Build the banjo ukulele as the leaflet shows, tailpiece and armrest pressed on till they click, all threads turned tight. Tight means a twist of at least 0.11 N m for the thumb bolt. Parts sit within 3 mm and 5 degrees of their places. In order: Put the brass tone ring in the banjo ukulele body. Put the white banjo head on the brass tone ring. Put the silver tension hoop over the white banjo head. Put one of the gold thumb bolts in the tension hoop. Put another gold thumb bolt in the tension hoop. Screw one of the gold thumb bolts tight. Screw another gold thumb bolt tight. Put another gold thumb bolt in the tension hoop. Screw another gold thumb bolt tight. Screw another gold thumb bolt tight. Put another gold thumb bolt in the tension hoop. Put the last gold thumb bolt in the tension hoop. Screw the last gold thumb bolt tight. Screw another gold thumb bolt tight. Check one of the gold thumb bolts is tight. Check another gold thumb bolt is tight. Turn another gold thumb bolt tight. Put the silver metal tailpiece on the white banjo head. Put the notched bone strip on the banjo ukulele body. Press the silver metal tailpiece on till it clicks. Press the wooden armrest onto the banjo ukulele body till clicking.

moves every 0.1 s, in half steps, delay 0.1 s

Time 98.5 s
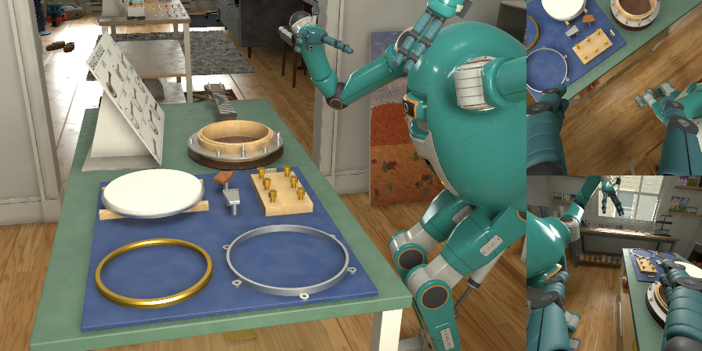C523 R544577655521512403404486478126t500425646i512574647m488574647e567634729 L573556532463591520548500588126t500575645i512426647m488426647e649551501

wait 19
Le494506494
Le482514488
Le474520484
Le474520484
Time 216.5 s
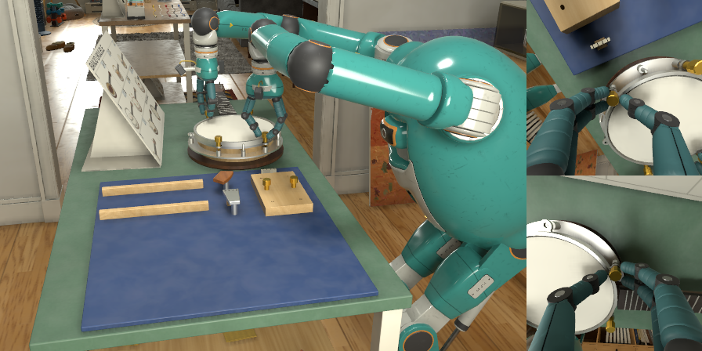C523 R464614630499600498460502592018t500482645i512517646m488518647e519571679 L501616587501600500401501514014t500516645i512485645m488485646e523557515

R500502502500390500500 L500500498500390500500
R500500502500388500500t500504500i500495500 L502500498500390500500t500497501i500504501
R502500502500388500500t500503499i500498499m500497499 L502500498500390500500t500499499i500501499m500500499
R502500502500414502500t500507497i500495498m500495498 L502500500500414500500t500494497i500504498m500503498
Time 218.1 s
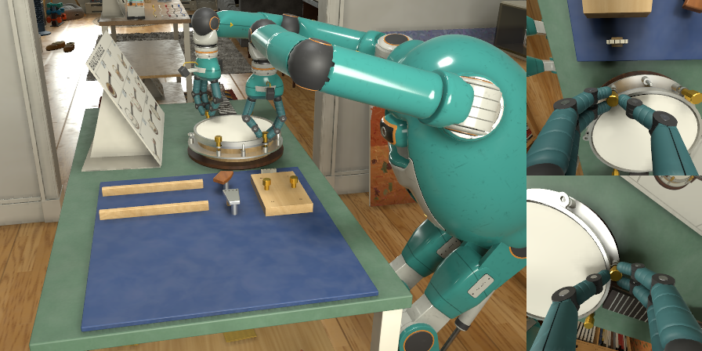C523 R464614630499600498446501584007t500487645i512512646m488511646e519570679 L501617586501600500400501499008t500513645i512489645m488488645e523557515

R498498502500610500500 L502498502500610500500
R498498502500612500500 L502498502500610500500
R498498502500612500500e502490502 L502498500500610500500
R498498504500610500500 L502498500500610500500e498510498
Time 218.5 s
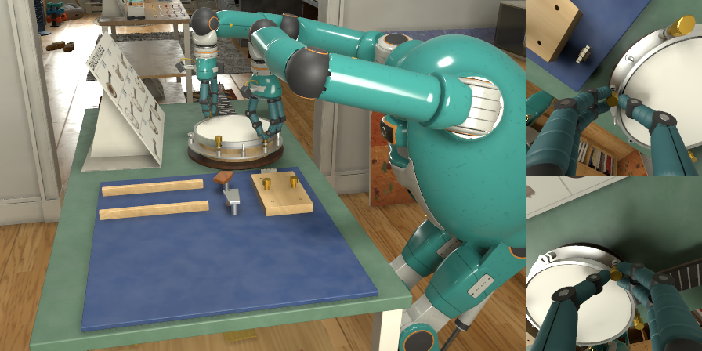C523 R464614630499600498536502593007t500487645i512512646m488511646e519569678 L501617587501600500440500580008t500513645i512488646m488488646e522563515

R498498504500610498500 L502498500500612500500
R498498504500612498500 L502498500500612500500
R500498504500612500500 L504498498500610498500
R500498504500610500500 L504498498500610500500
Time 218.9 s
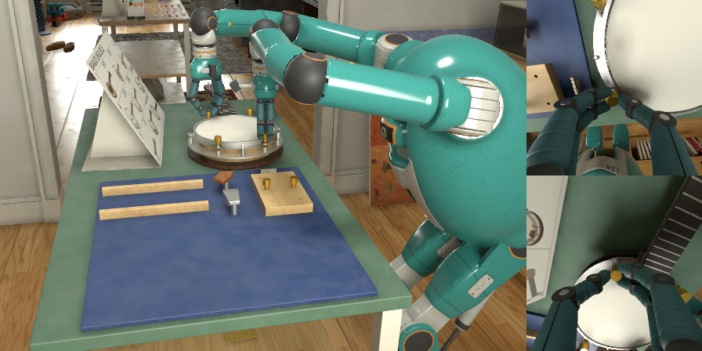C523 R463614630500600498589501545007t500487645i512512646m488511646e520568678 L502617587500600500509500600007t500513645i512488646m488488646e521564515

R502498504500610500500 L502498498500610500500
R502498504500612500500 L502498498500612500500
R502498504500612500500 L502498498500610500500e500502496
R502498504500610498500 L502498498500610498500
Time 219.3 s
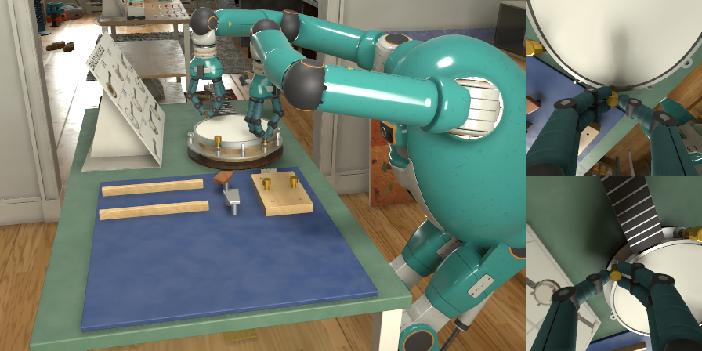C523 R463614630499600498593500464007t500487645i512512646m488511646e520568679 L502617587500600500580500561007t500513645i512488646m488488646e521567515

R504498502500610498500e502490500 L500498496500610498500
R504498502500610500500 L500498498500612500500
R504498502500610500500t500506498i500496499m500496498 L500498498502610500500t500494498i500503499m500504499
R504498500500612498500t500500501i500499500m500500501 L500498498500610500500t500499500i500500501m500501500
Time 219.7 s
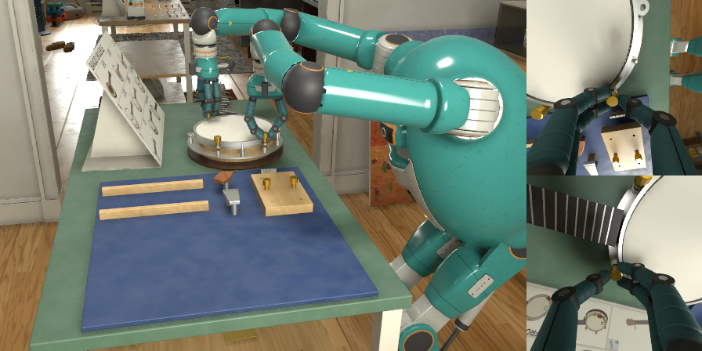C523 R463614631499600498536499407007t500487645i512512646m488511646e520566679 L502617586500600500598499482007t500513645i512488646m488488646e521568515

R504498500500588498500t500498500i500501500m500502500 L500498500500588500500t500502500i500498500m500499500
R502498500500544500500t500497500i500503500m500503500 L500498500500546500500t500503500i500497500m500497500
R500500500500490500500t500497499 L502500500500490500500
R500500500500434500500i500503500 L502500502500434500500
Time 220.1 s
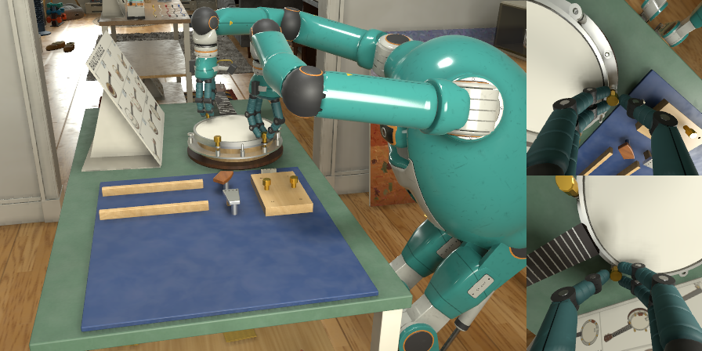C523 R464614631499600498476498403012t500485645i512513646m488513647e521566679 L502616586500600500570500429012t500515645i512486646m488486646e520570515

R498500500500400500500t500500499i500501500m500501500 L502500502500402500500
R498500500500390500500 L500500502500390500500
R500502498500390500500t500501500 L500500502500390500500
R500500498500390502500e498500500 L500500502500390500500
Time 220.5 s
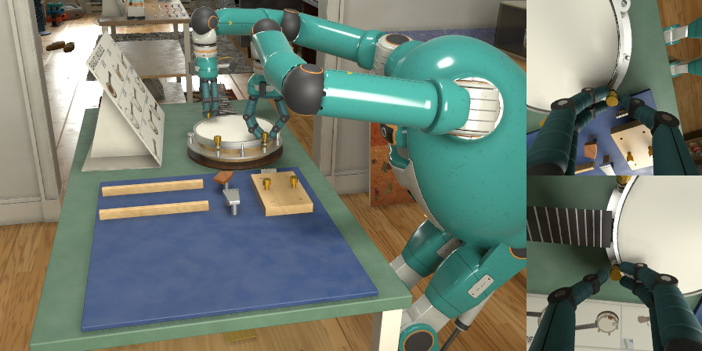C523 R464614631500600498548499412015t500483644i512516646m488515647e520568679 L502616587500600500600500495015t500517645i512485646m488484646e521568515

R498500498500390502500t500500501m500502500 L500500502500388500500
R498498498500390500500i500501500 L500500502500388500500
R500500498500388500500t500499501 L498500500500390500500e502486500
R500500500500388502500m500501500 L498500500500390500500
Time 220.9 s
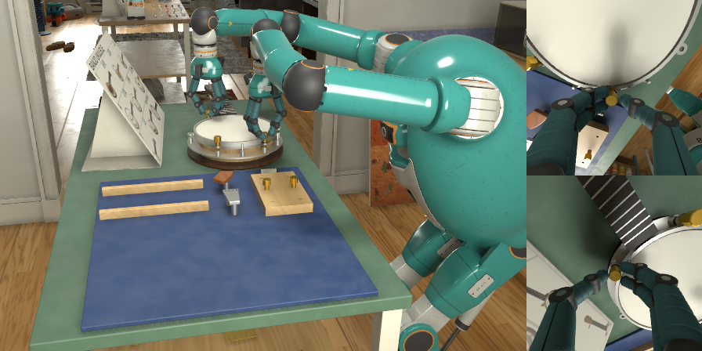C523 R463614630499600498594500466015t500483645i512516646m488516647e520568678 L502616587501600500578499563015t500517645i512485646m488484646e521567515

R500500500500390502500t500499500i500501500m500501500 L498500500500390500500
R500498498500390500500t500499500e500494500 L498498500500390500500i500499500
R502502498500390500500 L500500500500388500500
R502500498500390500500t500499500 L500500500500388500500
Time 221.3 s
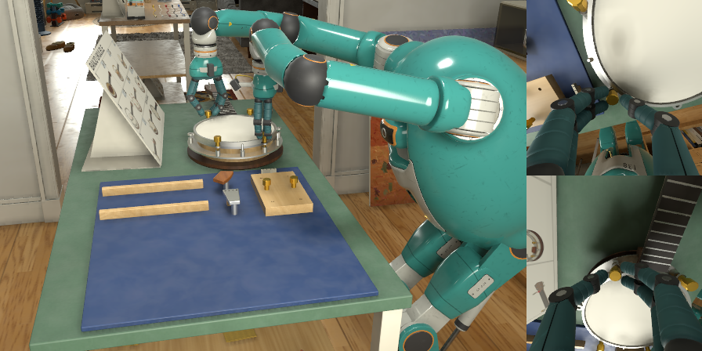C523 R463614630499600498588502547018t500482645i512517646m488517647e520569678 L502616587501600500506500600015t500517645i512484646m488484646e521564515

R502500500500390502500 L498500500498390500500t500501500m500499500e504480504
R502500500500390502500 L498500500498390500500t500502500i500499500
R502500500500390500500 L500500500500390500500m500498500
R502500500500388500500 L500502498500390500500
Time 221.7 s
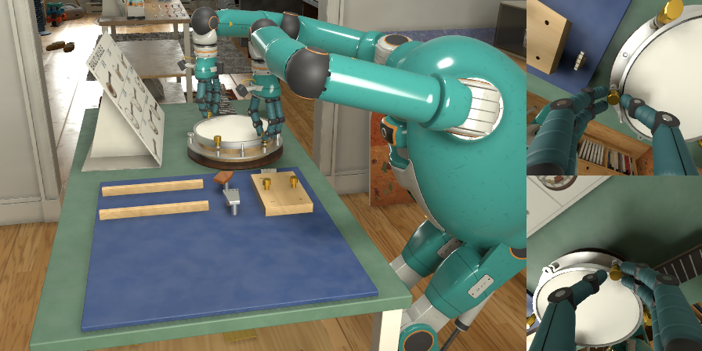C523 R464614630499600498524502597019t500481646i512517646m488517647e520569679 L501616587501600500430501571016t500517645i512483646m488484646e522561515

R500500500500388502500 L500500498500390500500
R500500502500390502500 L500498498500390500500
R502500502500390500500t500505500i500496500m500495500 L500498498500388500500t500495500i500505500m500504500
R502500500500390500500 L500500498498388500500
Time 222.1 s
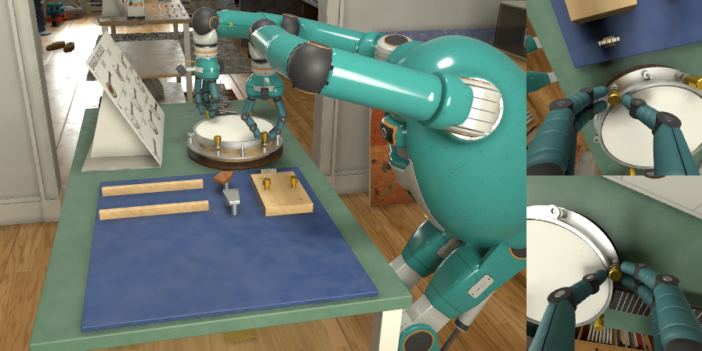C523 R464614630499600498444501583019t500481646i512517646m488517647e520571679 L501616587501600501400501496018t500519645i512483646m488483646e523558515

R500500500500390500500t500505500i500496500m500495500 L500500498498390500500t500498500m500504500e508474504
R500500502500388502500t500502499i500499499m500498499 L502500500500390500500t500499499i500500499m500499500
R500500502500414502500t500506497i500496498m500496498 L502500500500414500500t500495498i500502499m500502499
R500500500500458500500t500511495i500493497m500493497 L502500500500458500500t500490496i500505498m500505498
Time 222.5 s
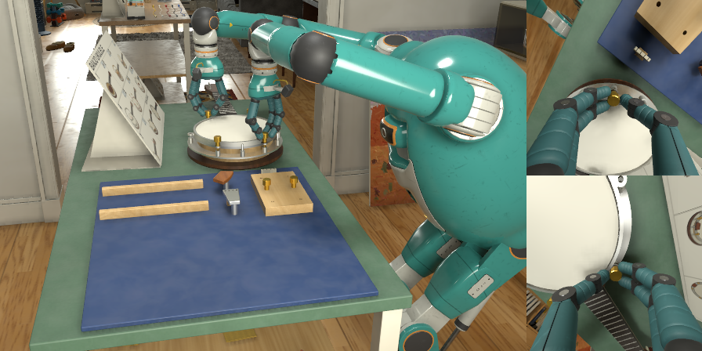C523 R464614630499600498401500514011t500485646i512514646m488513647e519572679 L501616586501600500436501423012t500516646i512487646m488486646e524553515

Rt500512495i500491497m500492497 Lt500487495i500508497m500508497
Rm500492497
Lt500488495i500506498m500508497
R500498500500526500500 L500498502500526500500
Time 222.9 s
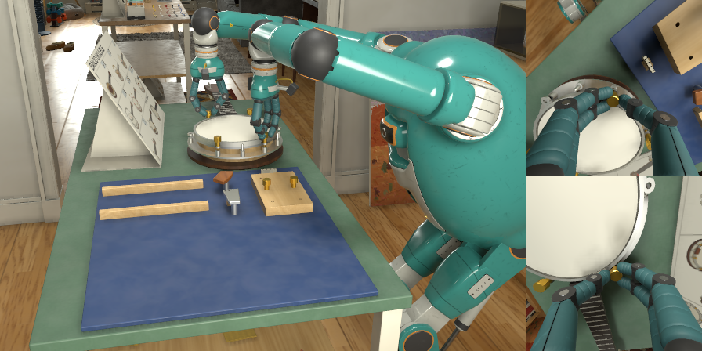C523 R464614630500600498400499496008t500487645i512512645m488512646e519572679 L501617586501600500452500413008t500514645i512490645m488487646e525552515

R500498498500570500500 L500498502500570500500
R498498498500600500500e500490498 L500498504500602500500
R498498498500608500500t500510496i500494498m500493498 L500500504502612500500
R498498500500610500500t500511495i500493498m500492497 L500498504502614500500
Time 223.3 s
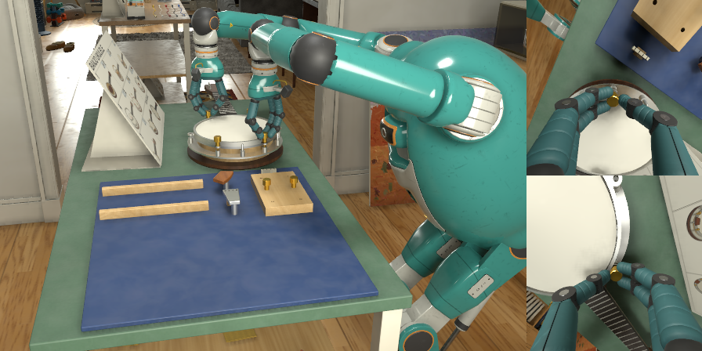C523 R464614630499600498408500539007t500487645i512512645m488511646e519571679 L501617586501600500419500441007t500514645i512490645m488488645e524555515

R498498500500612500500 L498498502500614500500
R498498500500612500500 L498498502500612500500
R498498500500610500500 L500498502500612500500
R498500500500610498500 L500498502500610500500
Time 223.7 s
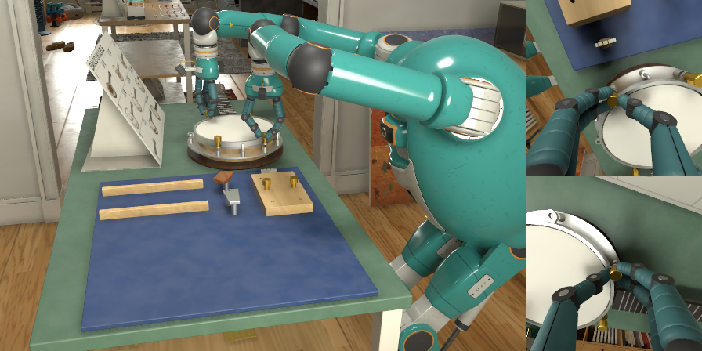C523 R464614630499600498467501595007t500487645i512512646m488511646e519571679 L501617586501600500402501522007t500513645i512490645m488488646e523559515

R498500502500612498500e502490500 L502498502500610500500
R498498502500610500500 L502498502500610500500e498510500
R500498502500610500500 L502498500500612500500
R500498502500610500500 L502498500500612500500
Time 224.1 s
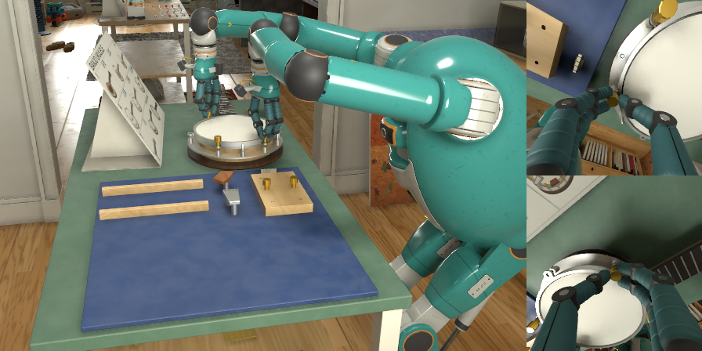C523 R463614630499600498548502588007t500487645i512511646m488511646e519569678 L501617587501600500450500587007t500513645i512490645m488488646e522562515

R500498502500612500500 L502498498500610500500
R500498502500612500500 L502498498500610500500
R500498502500610498500 L502498498500610500500
R502498502500610498500 L502498496500610500500e500504494
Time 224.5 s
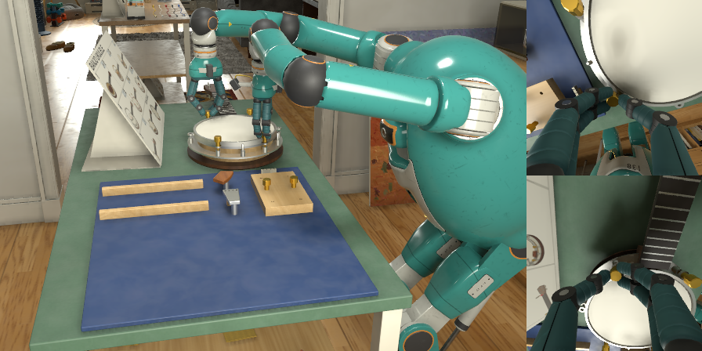C523 R463614630499600498597501523007t500487645i512511646m488511646e520569678 L501617587500600500531500595007t500513645i512490645m488488646e521565515

R502498502500610500500 L502498496500610500500
R502498502500610500500e504492504 L500498496500612500500
R502498502500612500500 L500498496500612498500
R502498502500612500500 L500498496500610500500
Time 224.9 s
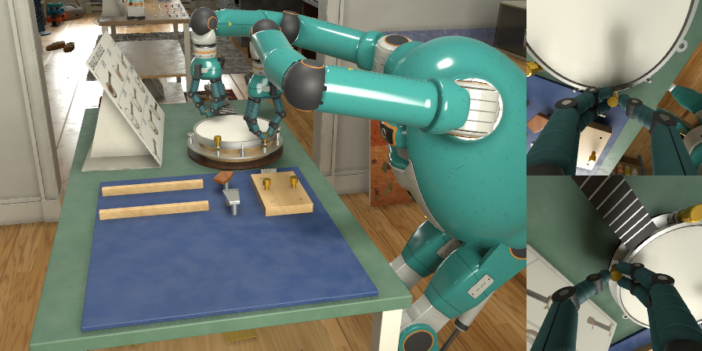C523 R463614631499600498583499444007t500487645i512511646m488511646e520568679 L502617587500600500591500540007t500513645i512490645m488488646e521567515

R502498500500610500500 L500498496500610500500
R502498500500610500500t500506498i500496499m500496499 L500498496500610500500t500494498i500503499m500504499
R502498500500610500500t500499500i500499500m500499500e502490500 L498498496500610500500t500501500i500501500m500501500
R502498500500588500500t500498500i500501500m500501500 L498498498500588500500t500502500i500498500m500499500
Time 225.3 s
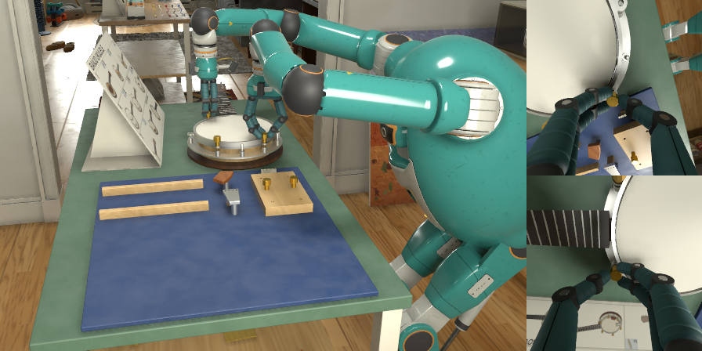C523 R464614631499600498514498401008t500487645i512512646m488511646e520567679 L502617586501600500591500460007t500513645i512490645m488487646e521569515

R502500500500546500500t500497500i500503500m500503500 L498498498500546500500t500503500i500497500m500497500
R500500500498490500500i500503500 L500500500500490500500
R498500500500434500500t500498500 L502500500500434500500
R498500500500402500500t500499500 L502500502500400500500
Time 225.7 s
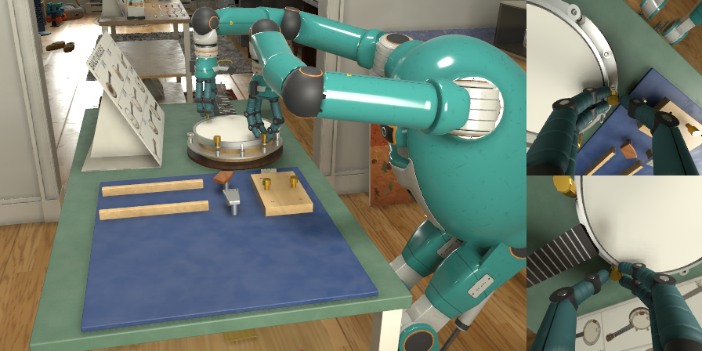C523 R464614631499600498480498402013t500484645i512514646m488514647e521566679 L502616586500600500572500431013t500517645i512487646m488485646e520570515

R498500498500392500500i500501500m500502500 L500500502500390500500
R498500500500390500500t500499500i500502500 L500500502500390500500
R500500498500388500500m500502500 L500500502500390500500
R500500498500388502500 L500500502500390500500e502486500
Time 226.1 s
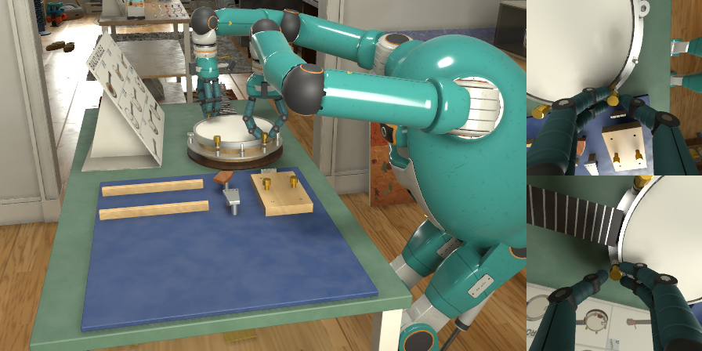C523 R463614631499600498554498416016t500483645i512516646m488516647e520568679 L502616586500600500600500502014t500517645i512487646m488484646e521569515

R498500498500390502500i500501500m500501500e498500500 L500500502500390500500
R500500500500390500500 L500500500500388500500
R500498498500390500500 L498498500500388500500
R500502498500388502500 L498500500500390500500
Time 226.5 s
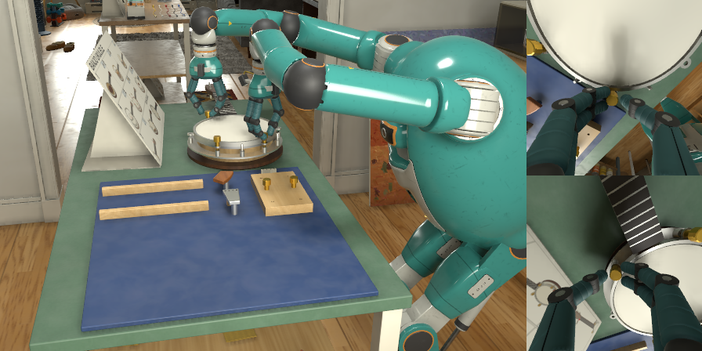C523 R463614630500600498599500484018t500482645i512517647m488517647e520568679 L502616587501600500565499576014t500517645i512486646m488484646e521566515

R500500498500388502500 L498500502500390500500
R502500500500390502500t500499500 L500500500500390500500
R502500498500390500500 L500500500500390500500e504482500
R502500498502390500500 L500500500500390500500
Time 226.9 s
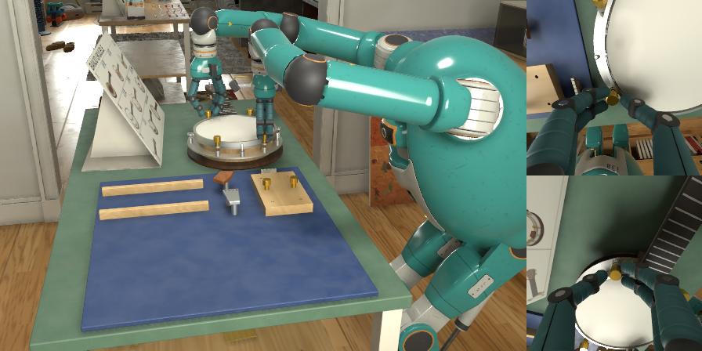C523 R463614630499600498578502563018t500482645i512517647m488517647e520570678 L501616587501600500488500599014t500517645i512486646m488484646e521564515

R500500498500390502500 L498500500500388500500
R502502500500388502500 L498502500500388500500i500501499
R502500502500388500500 L498500500498390500500
R502498500500390500500 L500498498498390500500
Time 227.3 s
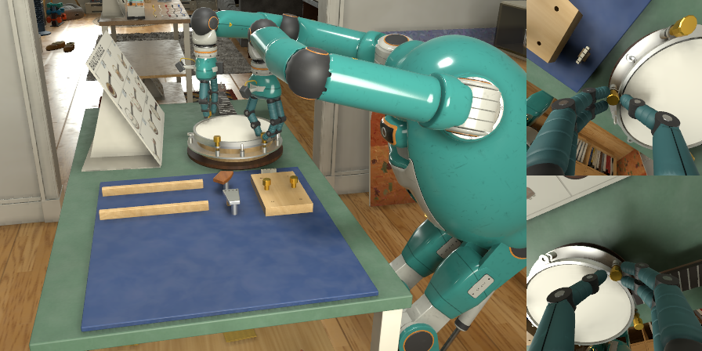C523 R464614630499600498506502600019t500481645i512517647m488517647e519571678 L501617587500600501418500557014t500517645i512486646m488484646e522561515

R502500500500390500500e502494502 L502498498500390500500
R502500500500390500500t500504500i500495500m500495500 L500500498500390500500t500496500i500497501m500504500e506482496
R500498502500390502500 L500500498500390500500
R500500502500390502500t500504500i500495500m500495500 L500500498500388500500
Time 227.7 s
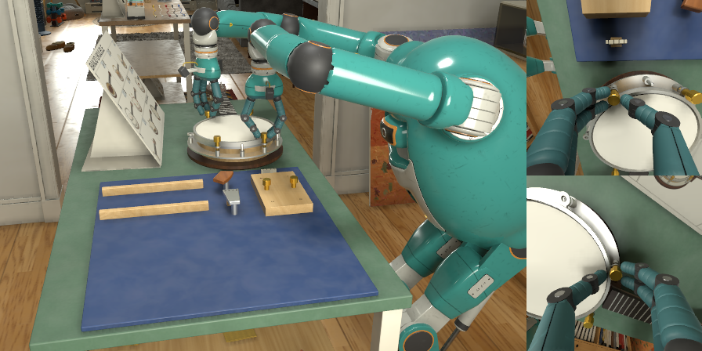C523 R464614630500600498430501571018t500482645i512517647m488517647e519570679 L501617586501600500402501478014t500517645i512487645m488485646e523558515

R500502502500388500500t500501500i500499500m500499500 L502500498500388500500t500497498i500502500m500501499
R500500502500414500500t500505498i500496498m500496498 L502500500500414500500t500492496i500506498m500504498
R500500500500458500500t500510496i500493497m500493497 L502500500500460500500t500489495i500509497m500507497
Rt500512494i500491496m500491496 L502500502500490500500
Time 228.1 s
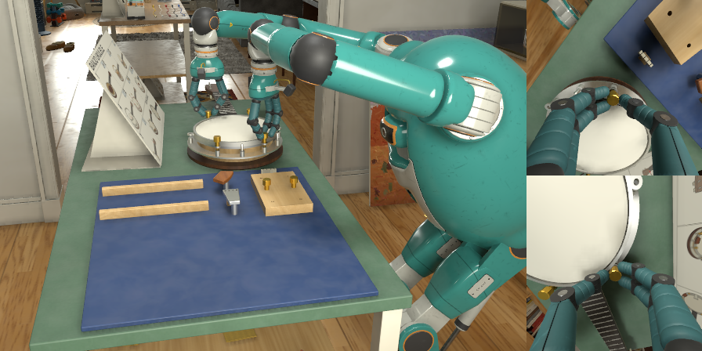C523 R464614630499600498400499503011t500485645i512513646m488513647e520571679 L501617586501600500445501416010t500514645i512486646m488487646e524554515

R500498500t500507497i500495498m500495498 Lt500489496i500507498m500507498
Rt500507497
R500498500500526500500i500496499 L502498502500526500500
R500498500500570500500 L500498500500570500500
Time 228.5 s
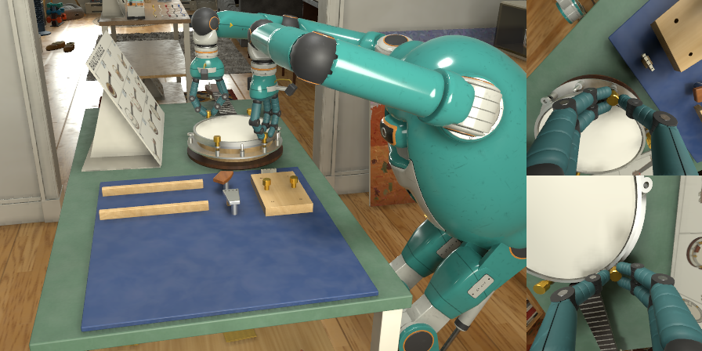C523 R464614630499600498400499501008t500486644i512511645m488512646e520571679 L501617586500600500447500415008t500513645i512488645m488489645e524554515

R500498500500600500500 L500500500500602500500e496512500
R500498498500610500500t500508497i500495498m500494498 L500500502500612500500
R500498500500610500500t500510497i500494498m500493498 L500498500500612500500
R498498500500610498500t500511496m500492497 L500500500500612500500
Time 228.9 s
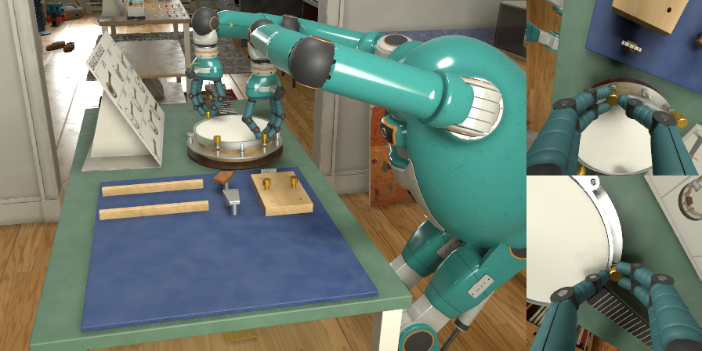C523 R464614630499600498420500559008t500486644i512511646m488512646e519571679 L501617586500600500407501462007t500513645i512488645m488489646e523556515

R498498500500612498500i500493497 L502500500500612500500
R498498500500612500500t500512495i500493497m500491497e502488500 L502498500500610500500
R498498500500610500500 L502500500500610500500
R498498500500610500500 L502500500500610500500
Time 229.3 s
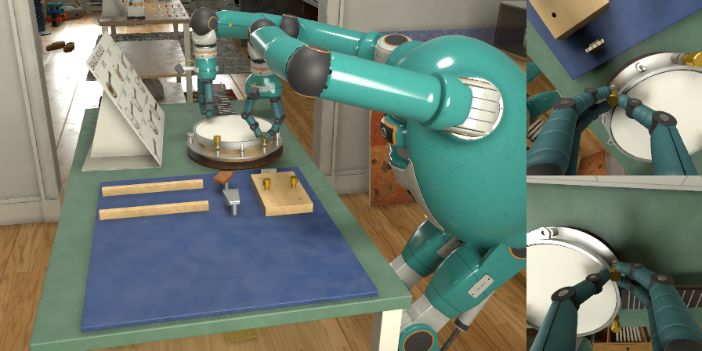C523 R464614630499600498501502600008t500486645i512510646m488511646e519569678 L501617587501600500415500553007t500513645i512488645m488489646e522561515

R498498500500610500500 L502498500500612500500
R498498500500610500500 L502498498500612500500
R500498502500612500500 L502500498500610500500
R500498502500612500500 L500498498500610500500
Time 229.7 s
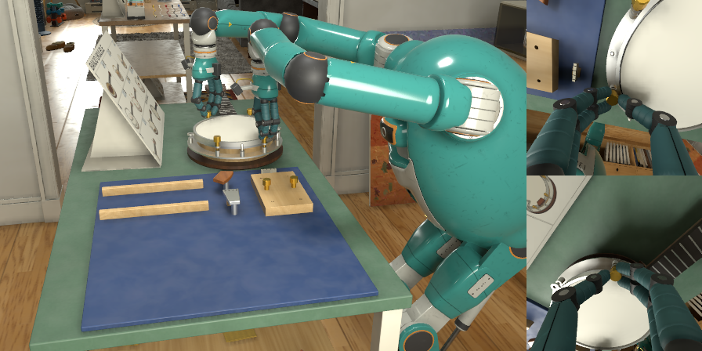C523 R463614630499600498574502567007t500486645i512511646m488512646e520569678 L501617587501600500483500598007t500513645i512488645m488489646e521564515

R500498502500610500500 L500498498500610500500e500504496
R500498502500610500500e500490500 L500498498500610500500
R500498502500610498500 L500498496500610500500
R500498502500612498500 L500498496500610500500
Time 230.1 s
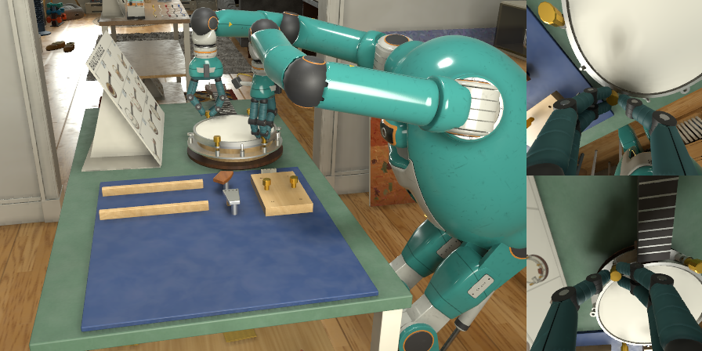C523 R463614630499600498600501500007t500486645i512511646m488512646e520569679 L502617587501600500552500585007t500513645i512488645m488489646e521566515

R500498500500612500500 L500498496500612500500
R500498500500610500500 L500498496500612500500
R500498500500586500500 L500498498502586500500
R500498500500542500500 L498498498502540500500
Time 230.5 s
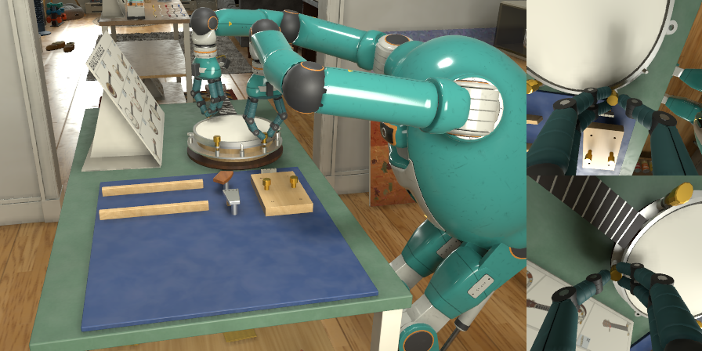C523 R463614631499600498567499426007t500487645i512511646m488512646e520568679 L502617586501600500598499518007t500513645i512488645m488489646e521568515

L498498500500510500500t500492497i500506498m500505498
Lt500493497i500505498m500504498
Rt500507497i500496499m500493497 Lt500492497i500506498m500505498
Lt500494497i500504498m500503498
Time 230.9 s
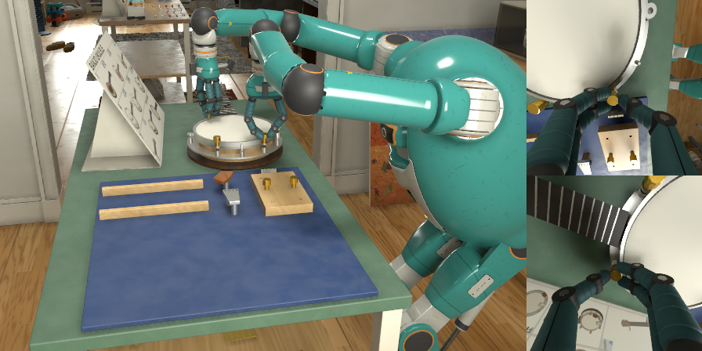C523 R463614631499600498553499415007t500487645i512511646m488512646e520568679 L502617586501600500600499500008t500514645i512488645m488489646e521569515

R500498500500508500500 L500498500500508500500t500492497i500505498m500505498
R500498500500546500500i500495498 L500498498500546500500t500488495i500508497m500508497
R502498500500588500500t500506498i500496499m500495498e502490500 L500498498500588500500t500492497i500505498m500505498
R502498500500606500500t500502499i500499499m500498499 L500498498500606500500t500498499i500502499m500501499
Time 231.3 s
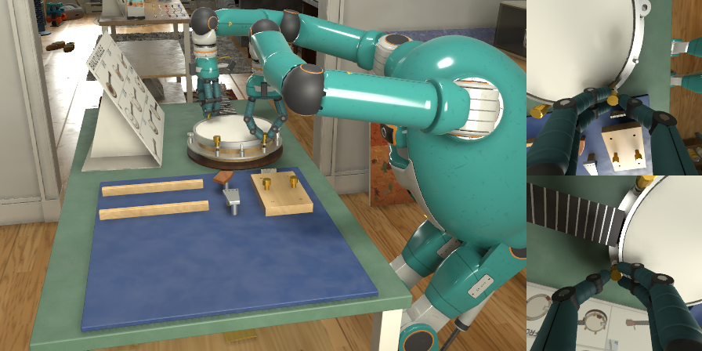C523 R464614631499600498531498405008t500487645i512512646m488512646e520567679 L502617586501600500597499476007t500513645i512488645m488489646e520570515

R502498500500602500500t500499500i500501500m500501500 L500498500500602500500t500501500i500499500m500499500
R500498500500568500500t500498500i500502500m500502500 L500498500500568500500t500503500i500498500m500498500
R500500500500522500500t500497500i500504500m500503500 L500500500500522500500t500503500i500498500m500497500
R500502500500462500500m500503500 L502500500500462500500i500498500
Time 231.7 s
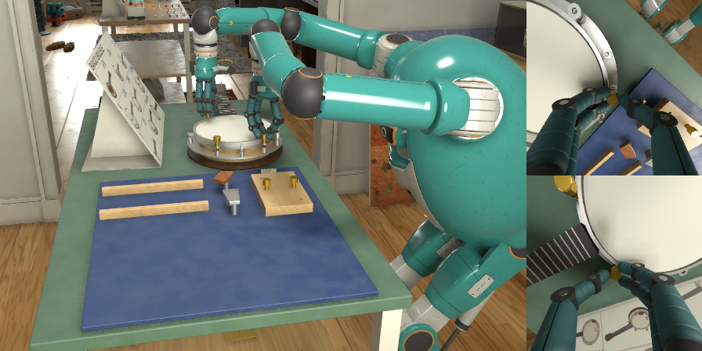C523 R464614631499600498473498404011t500485645i512513646m488513647e521566679 L502616586500600500568500426011t500515645i512486646m488487646e520571515

R498502498500412500500 L500500502500414500500
R498500498500392500500i500502500m500502500 L500500502500392500500e502484500
R500500498500390500500t500499500 L500500502500388500500t500501500m500499500
R500500500500390500500 L500500502500390500500i500499500m500498500
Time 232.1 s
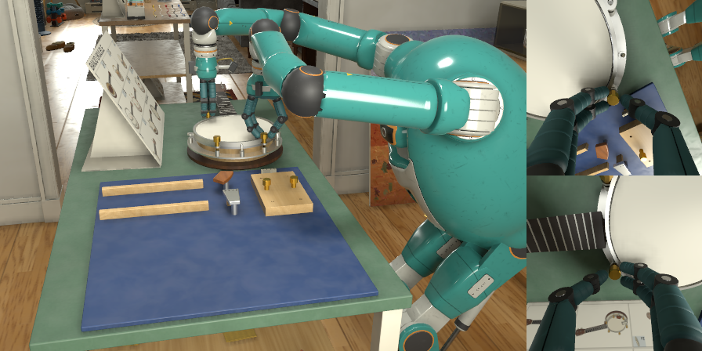C523 R463614631499600498524498403016t500483645i512516646m488516647e520567679 L502616586500600500595500469015t500517645i512485646m488485646e521569515

R498500498500390500500m500501500e498498498 L500500502500390500500
R498500498500390502500 L500500502500388500500i500498501m500498501
R500500498500388502500 L498500500500390500500t500501500
R502500500502388500500 L498500500500390500500
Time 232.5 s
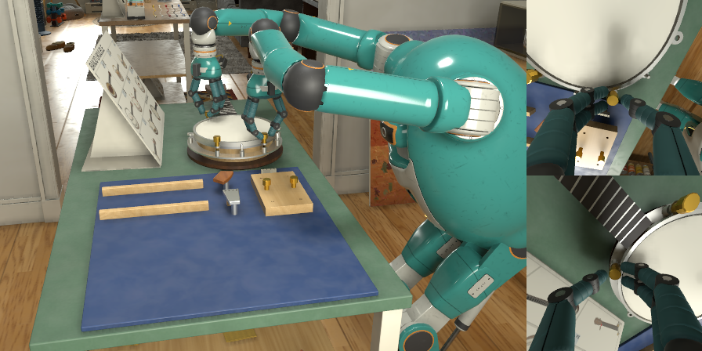C523 R463614630499600498588499452018t500482645i512517646m488517647e520568678 L502616587501600500587499550017t500518645i512484646m488483646e521567515

R500500500502390500500 L498500500500388500500
R500500498500390500500 L498500500500388500500
R502500498500390500500 L500500500500390500500
R502500500500390502500 L500500500498390500500
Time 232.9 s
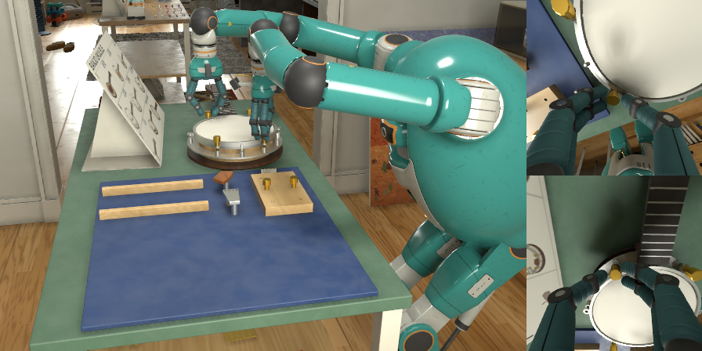C523 R463614630500600498594501533018t500482645i512517646m488517647e519569678 L501617587501600500521499598019t500519645i512483647m488482647e521565515

R502500500498388502500 L500500498498390500500
R502500500500388500500 L500500500500390500500e504482500
R502500500500390500500 L500500498500390502500
R500500500500390500500 L500500498500390500500
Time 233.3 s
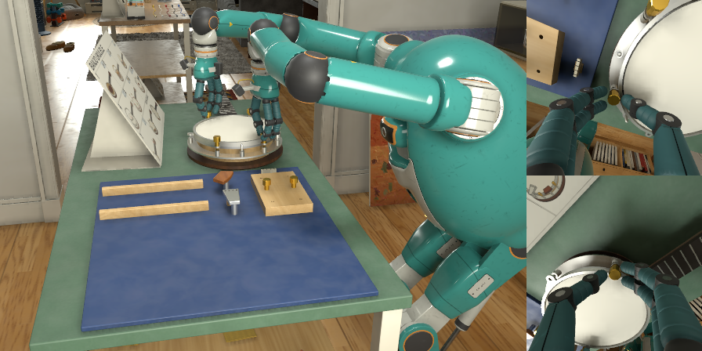C523 R464614630499600498538502592018t500482645i512517646m488517647e519570678 L501616586501600500442500581019t500519645i512483647m488482647e522562515

R500500502500390502500 L500500500500388500500
R500500502500390502500 L500500498498388500500
R502500502500390500500e502494502 L502500498500390500500
R502500502500390500500 L500500500500390500500
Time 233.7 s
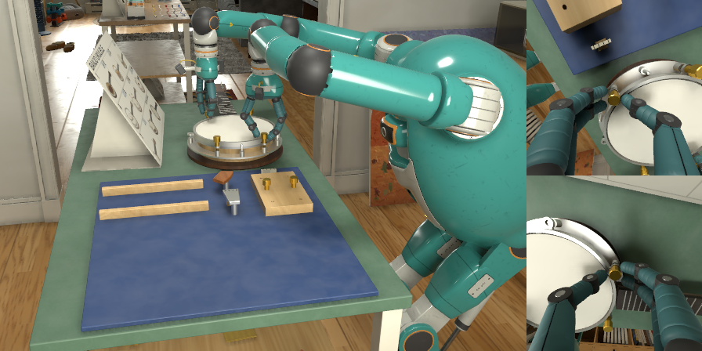C523 R464614630499600498449501586018t500482645i512517646m488517647e520571679 L501617586501600500400501501019t500519645i512483647m488482647e523558514

R500498502500390500500t500504500i500497500m500496500 L500498500500390500500t500496500i500504500m500505500
R498502502500388500500t500505500i500496500m500495500 L502500500500390500500i500505500e508476500
R498500500500388502500i500496500m500495500 L502500500500390500500t500496500i500505500m500505500
R500500500500390502500t500502499i500499500m500498499 L502500500500390500500t500498499i500502499m500502499
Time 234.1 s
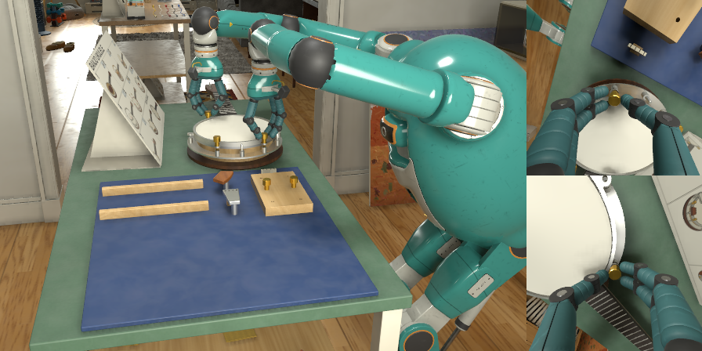C523 R464614631500600498404500529014t500484646i512515646m488515647e519571679 L501617586500600500425501434014t500517645i512485647m488485647e524555514

R498498502500404500500t500508496i500495498m500495497 L502498500500404500500t500490496i500507497m500507497
R498500502500480500500t500517492i500489495m500488495 L502500500500478500500t500481490i500513493m500514493
R500500500500560500500t500524487i500482492m500483492 L500500500500560500500t500476487i500516492m500518491
R500500498500598500500i500484492m500486493 L498498502500598500500t500478488i500512494m500518491
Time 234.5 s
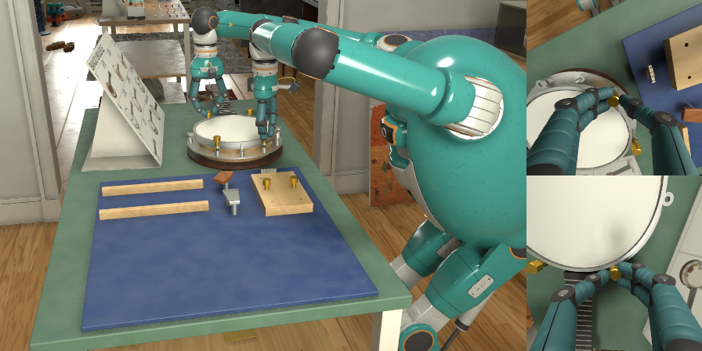C523 R464614631499600498402499482007t500487645i512512645m488509645e519572679 L501617585500600500464500407006t500513644i512493643m488487646e524553514

R500500498500606500500t500524487i500482492m500486494 L498498504500606500500t500478489i500509497m500520491
R498498498500608500500t500523488e500490498 L498498504500608500500
R498498498500606500500m500487495 L500498504500608500500
R498498498500606500500 L500498502500606500500
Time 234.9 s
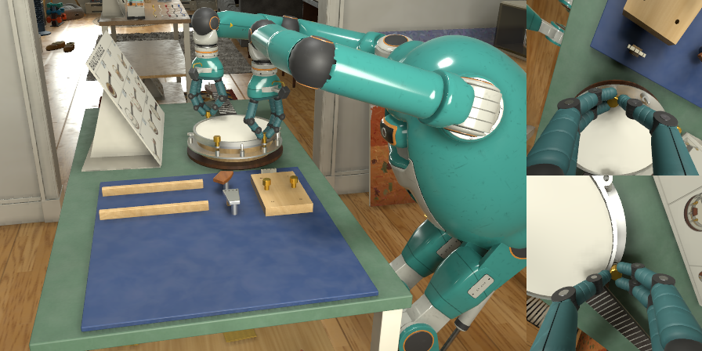C523 R464614630499600498412500548006t500487644i512512645m488509644e519571679 L501617586500600500413500450004t500513644i512495643m488487646e523556514

R498498498500606500500 L500498502500606498500
R498498500500606500500 L500498502500608500500
R498498500498606500500 L502498502500608500500
R498498500498606500500 L502498502500606500500e498508502
